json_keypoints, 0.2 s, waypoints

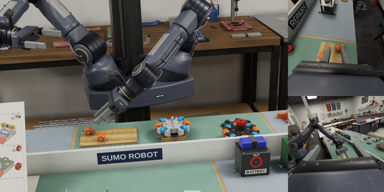R 306 -362 339, 50 86 -7, 86 -51 -10, 110. L 436 -236 72, -9 -77 -64, -99 12 0, 33. Base. Camera 1892 -384 717, -91 20 -37, 23 97 -5
{"right": {"points": [246.0, -466.0, 347.5, 250.4, -329.6, 345.9, 361.8, -395.4, 332.5]}, "left": {"points": [447.4, -143.5, 148.3, 410.1, -232.3, 72.0, 462.8, -238.7, 72.0]}, "base": [0.0, 0.0, 0.000]}

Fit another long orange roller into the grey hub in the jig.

{"right": {"points": [246.1, -465.4, 347.9, 250.5, -329.0, 346.2, 361.9, -394.7, 333.0]}, "left": {"points": [442.4, -167.5, 135.1, 398.4, -254.3, 60.0, 450.6, -264.4, 60.0]}, "base": [-0.2, 0.2, 0.000]}
